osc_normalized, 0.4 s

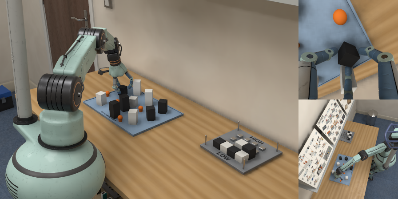R 543 492 49, 22 2 -98, 88 42 21, 54, tips 0 -35 146, 30 17 147, -31 18 147. Base. Camera -468 -1102 897, 54 72 -44, 79 -61 -3

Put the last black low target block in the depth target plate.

[0.000, 0.000, 0.000, 0.000, 0.000, 0.000, 0.46, 0.000, 0.054, 0.000, -0.041, -0.022, 0.001, 0.050, -0.033, 0.000, 0.000, 0.000, 0.000]
